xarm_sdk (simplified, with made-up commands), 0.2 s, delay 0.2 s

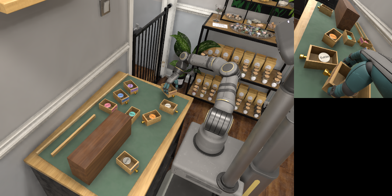R 363 -281 91, -18 12 -98, 59 81 0, 53, tips 13 5 105, 17 70 105, 3 71 106. Base. Camera 102 704 939, 29 -68 -68, -89 -45 7
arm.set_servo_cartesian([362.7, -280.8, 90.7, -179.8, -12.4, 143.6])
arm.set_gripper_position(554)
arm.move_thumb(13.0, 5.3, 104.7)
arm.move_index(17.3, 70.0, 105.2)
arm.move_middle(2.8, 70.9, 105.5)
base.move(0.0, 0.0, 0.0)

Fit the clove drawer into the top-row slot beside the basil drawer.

arm.set_servo_cartesian([402.5, -255.4, 107.1, -180.0, -12.4, 123.3])
arm.set_gripper_position(401)
arm.move_thumb(13.8, 29.7, 101.5)
arm.move_index(17.3, 53.9, 103.1)
arm.move_middle(3.2, 63.0, 104.4)
base.move(-0.1, 0.1, 0.0)
